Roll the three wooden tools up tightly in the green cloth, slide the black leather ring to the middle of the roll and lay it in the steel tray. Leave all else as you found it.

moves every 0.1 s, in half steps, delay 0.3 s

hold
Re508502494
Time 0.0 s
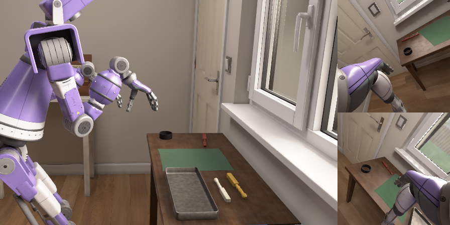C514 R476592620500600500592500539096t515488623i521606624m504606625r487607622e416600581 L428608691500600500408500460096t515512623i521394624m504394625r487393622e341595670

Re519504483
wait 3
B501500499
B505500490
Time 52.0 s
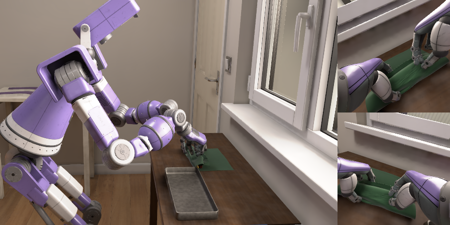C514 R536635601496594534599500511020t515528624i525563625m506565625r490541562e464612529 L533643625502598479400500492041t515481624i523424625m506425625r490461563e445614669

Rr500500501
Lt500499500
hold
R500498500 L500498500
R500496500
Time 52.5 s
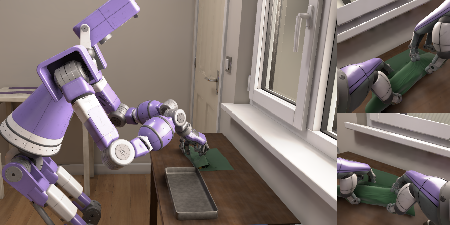C514 R536635601496594534599500511034t515522624i524571626m506572625r490540566e464612529 L533642625502598479400500492047t515484624i523422625m506422625r490460566e445614669

R502492500m500499500 L500496500
R502490500 L500492500
R504482494 L500478502
R510474490 L500464506
R529478485494500500500 L506450510
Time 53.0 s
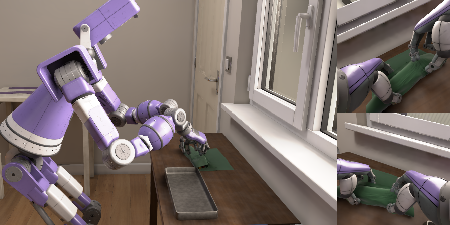C514 R536633601496594534599500511034t515522624i524571626m506572625r490540566e464612529 L533642625502598479400500492046t515484624i523422625m506422625r490460566e445614670

R554490486490500498500 L515446516502500500500
R566500488486500498500 L537462525506500502500
R568504490484500499500 L559486536508498502500
R568508494482500497500 L575500539510498502500
R564512498480500497500 L577508537512498502500
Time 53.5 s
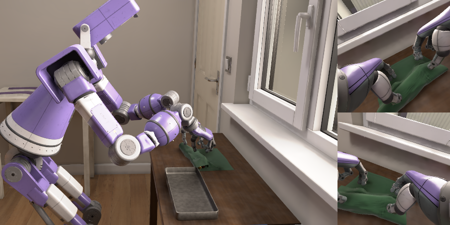C514 R546630597497596528599500511034t515522624i524571626m506571625r490540566e471607531 L537631628502598481400500492046t515484624i523422625m506422625r490460566e451610671

R562516502476500497500 L579514527516498501500
R560518504474500495500 L577520519520498501500
R550516504478500495500 L564520512518498499500
R538512505482500497500 L548516508514498500500
R520506503 L524510505508498500500
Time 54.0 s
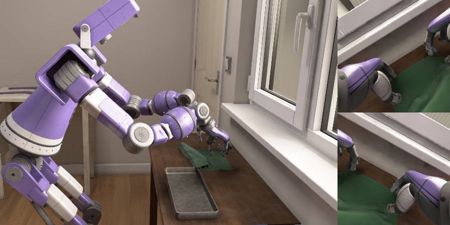C514 R561633596498599511599501511034t515522624i523571626m506571625r490540566e480600539 L555632636500600492400499490046t515484624i523422625m506422625r490460566e462603668

R508502502496500498500 L510502502
hold
L500500498
hold
hold
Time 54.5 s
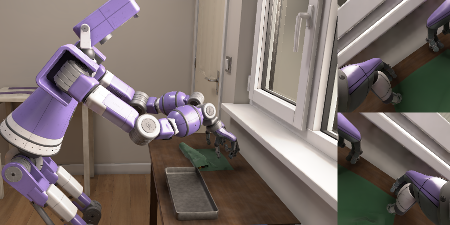C514 R568635596500600500599500511034t515522624i523571626m506571625r490540566e485594547 L564635638499600500401499489046t515484624i523422625m506422625r490460566e469597662

R484492497510500502500t500495500i500505500m500505500 L486488500496496498500t500502500i500498500m500498500
R468484495520500503500t500492500i500508500m500508500e482520457 L468476499490492498500e477516527
R448478496528500503500 L448466500484488497500i500499500m500499500
R436476498530500503500 L436462498482484497500
R428480504526500503500 L426468497486482498500
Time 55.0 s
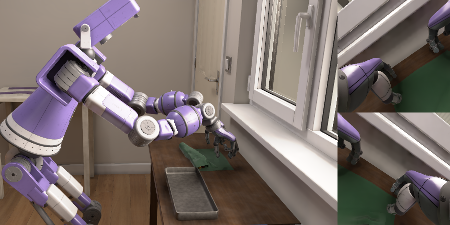C514 R565633596499600507599500511042t515519624i524575626m506576625r490540566e483597543 L561633638501600497401500486049t515485624i524421625m506421625r490460566e467599664

R430484510518500503500 L424476493492484500500
R442492512510500504500 L424486491496484500500
R456496510506500504500 L426490493500484500500
R478498505504500502500 L438494492500488502500
R494498502 L454496494500492502500
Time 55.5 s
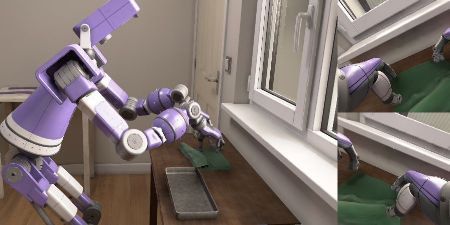C514 R548629598498597526599499511050t515515624i524579626m506579625r490540566e473606533 L542625637505599487404501472049t515485624i524421625m506421625r490460566e455607670

L476498497
L492500500500498502500
hold
hold
R496500496508500502500 L498510490506496504500
